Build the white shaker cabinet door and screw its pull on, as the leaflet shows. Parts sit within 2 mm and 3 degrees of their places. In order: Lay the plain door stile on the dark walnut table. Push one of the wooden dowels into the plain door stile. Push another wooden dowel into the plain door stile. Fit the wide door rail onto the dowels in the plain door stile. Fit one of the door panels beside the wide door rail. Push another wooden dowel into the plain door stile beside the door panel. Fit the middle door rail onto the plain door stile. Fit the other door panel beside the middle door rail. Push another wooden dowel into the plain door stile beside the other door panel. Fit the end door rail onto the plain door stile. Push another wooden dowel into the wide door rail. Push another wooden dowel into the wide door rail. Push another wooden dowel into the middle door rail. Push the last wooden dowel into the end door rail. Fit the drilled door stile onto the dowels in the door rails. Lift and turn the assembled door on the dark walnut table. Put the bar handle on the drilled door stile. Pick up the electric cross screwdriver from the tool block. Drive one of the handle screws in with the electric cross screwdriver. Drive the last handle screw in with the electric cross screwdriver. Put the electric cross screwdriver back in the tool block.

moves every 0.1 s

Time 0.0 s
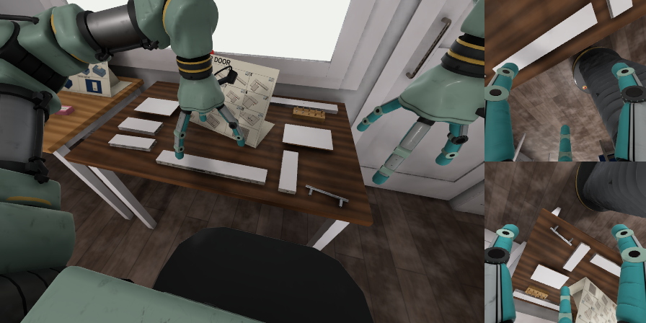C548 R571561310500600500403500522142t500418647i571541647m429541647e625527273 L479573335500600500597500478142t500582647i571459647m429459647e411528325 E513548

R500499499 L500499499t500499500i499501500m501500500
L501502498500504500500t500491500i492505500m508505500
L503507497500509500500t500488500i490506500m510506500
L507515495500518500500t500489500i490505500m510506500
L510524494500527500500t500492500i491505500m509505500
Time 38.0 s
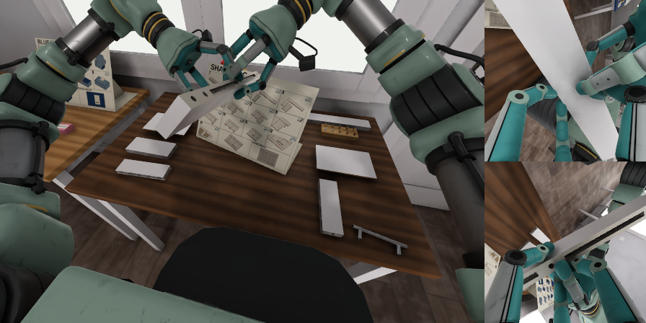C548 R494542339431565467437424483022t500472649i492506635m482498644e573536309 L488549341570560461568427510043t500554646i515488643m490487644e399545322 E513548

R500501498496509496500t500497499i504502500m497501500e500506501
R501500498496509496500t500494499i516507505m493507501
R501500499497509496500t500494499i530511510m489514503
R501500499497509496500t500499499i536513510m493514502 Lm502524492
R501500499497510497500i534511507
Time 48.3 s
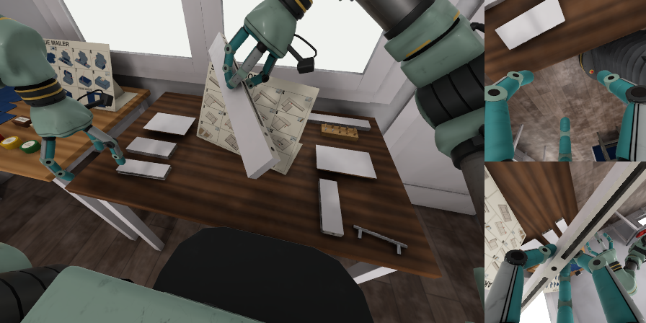C548 R496544343442581496427446458011t500477646i502506645m490505643e578530307 L411582322503600492600496494104t500560647i552470647m448470646e364546279 E513548

R501498500517476496500
R501498501517475497500
R501498501516475496500
R501497501516475496500
R501497500516475496500
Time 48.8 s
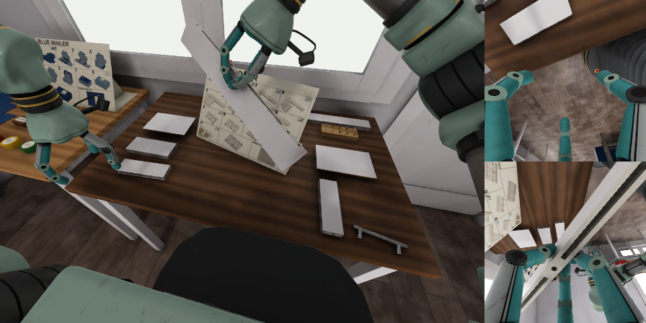C548 R496544344447585496445462426011t500477646i502506645m490505643e575525306 L408583322500600493600500493104t500560647i552470647m448470646e363547277 E513548

R501497500516475496500
R501498500516475497500
R501498500515475497500i492478488m506484493
R501498500515474497500
R501497500514474496500
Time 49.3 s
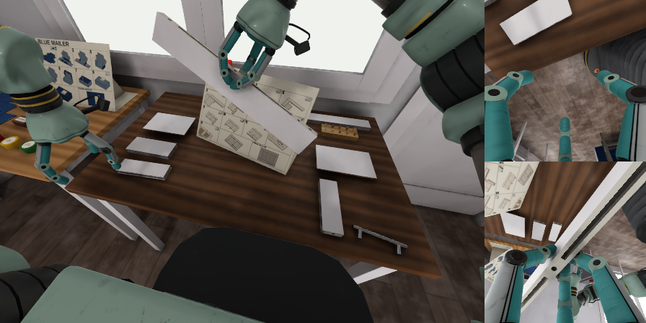C548 R496544345453588497473482405011t500477646i502506645m489505643e573521305 L408583322500600493600500493104t500560647i552470647m448470646e363547277 E513548

R501498500514474496500
R501497500513474496500
R502498500513474496500
R502497500513473496500
R502498500513473496500
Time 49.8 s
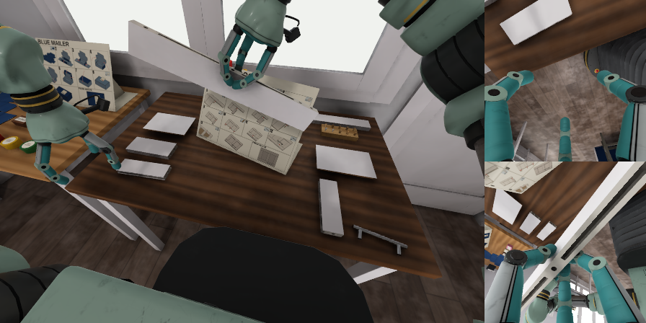C548 R496544346459591497508500400011t500477646i502506645m489505643e570517304 L408583322500600493600499493104t500560647i552470647m448470646e363547277 E513548

R501497500512473496500
R501498500512473496500
R501498500511473496500
R501498500511473496500
R501498500511472496500
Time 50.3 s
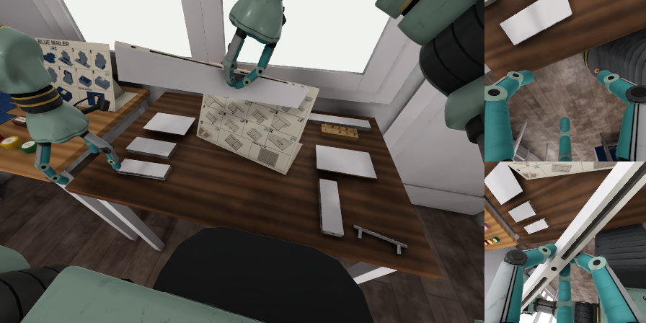C548 R496544347465594497544514411011t500477646i502506645m489505643e566514303 L408583322500600493600499493104t500560647i552470647m448470646e363547277 E513548

R501498500511472496500
R501497500510472496500
R501497500510472496500
R501497500509472496500
R501498500509472496500
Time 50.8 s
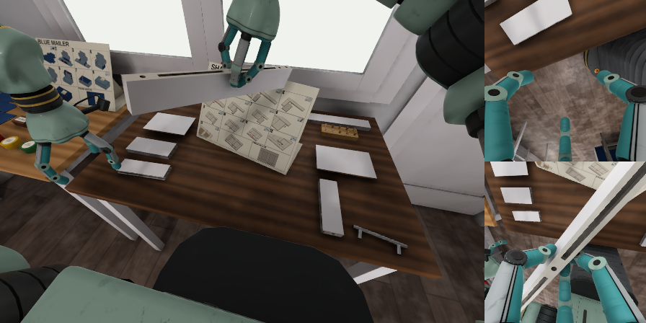C548 R497544347470595498572521433011t500477646i502506645m489505643e562511302 L408583322500600493600499493104t500560647i552470647m448470646e363547277 E513548

R501498500508472496500i493478488m507484491
R501498500508472496500
R501498500508472496500
R501498500508471496500
R501499500507471495500
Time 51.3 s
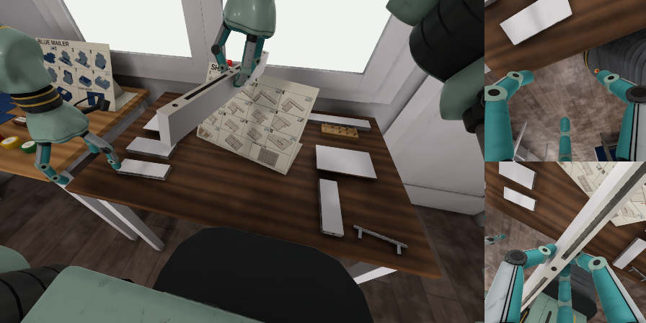C548 R497544348477597499593522472011t500477646i502506645m489505643e558508301 L408583322500600493600500493104t500560647i552470647m448470646e363547277 E513548

R501502500506471495500
R501508500506471495500
R501516500506471496500
R501525500505471496500
R502536500505471496500e502521511
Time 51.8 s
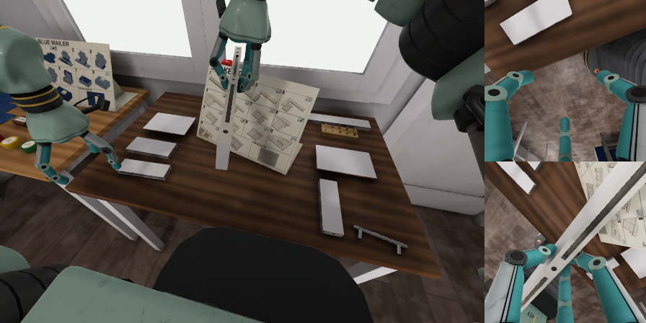C548 R497548349484599499598516512011t500477646i502506645m489505643e555508302 L408583322500600493600499493104t500560647i552470647m448470646e364547277 E513548

R502547500504471496500e504527514
R501556500504471496500e506533515
R501563500504472496500e505535516
R500568500503473495500e503539514
R501571500503473495500
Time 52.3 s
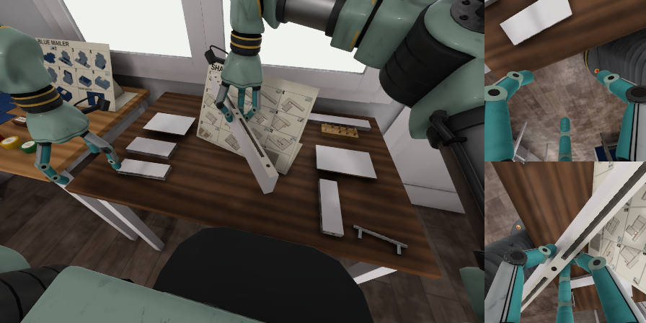C548 R497568350490599499588510546011t500477646i502506645m489505643e558520307 L408583322500600493600499493104t500560647i552470647m448470646e363547277 E513548

R500572499502473496500
R501572499502472496500
R501571499502472496500
R501569500502473496500
R501563500501476496500
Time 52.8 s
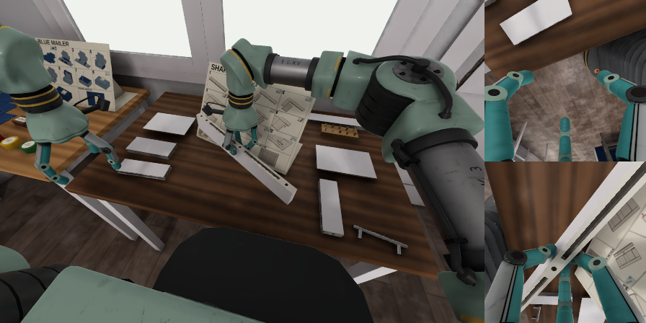C548 R497597350496600500566503575011t500477646i502506645m489505643e558536311 L408583322500600493600499493104t500560647i552470647m448470646e363547277 E513548

R500551500501480497500
R501535499500486498500
R500518499
R501507498
R501500499501499500500
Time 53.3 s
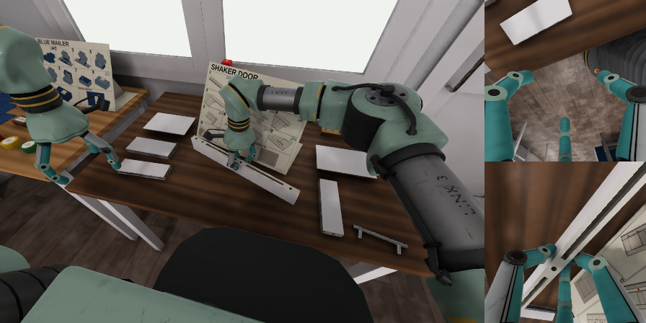C548 R497614351500600499547500588011t500477646i502506645m489505643e556544312 L408583322500600493600499493104t500560647i552470647m448470646e363547277 E513548

hold
hold
R501498498500498501500 L501499499
R501498498500496502500
R501498498500495503500
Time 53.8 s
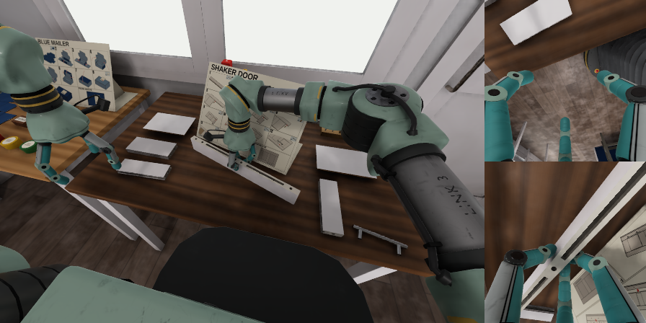C548 R498615351499600500546500589011t500477646i502506645m489505643e556544312 L408583322500600493600499493104t500560647i552470647m448470646e363547277 E513548

R502498498501494504500
hold
hold
hold
hold
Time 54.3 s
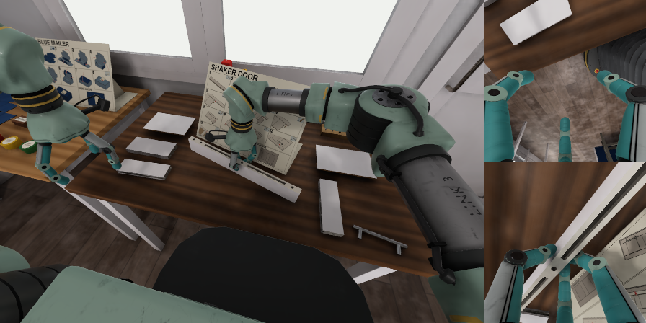C548 R498615351496600501541501591011t500477646i502506645m489505643e559545312 L408583322500600493600500493104t500560647i552470647m448470646e363547277 E513548

hold
hold
R501497498
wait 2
R500503500499496500500
R500509501498493500500
R499516501498491500500
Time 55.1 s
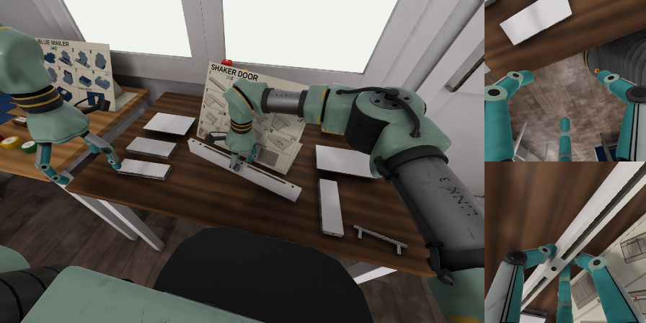C548 R497617351496600499537502593011t500477646i502506645m489505643e558546312 L408583322500600493600500493104t500560647i552470647m448470646e363547277 E513548

R499517500498492500500
R500515499
R501511499500497500500
R501506499
hold
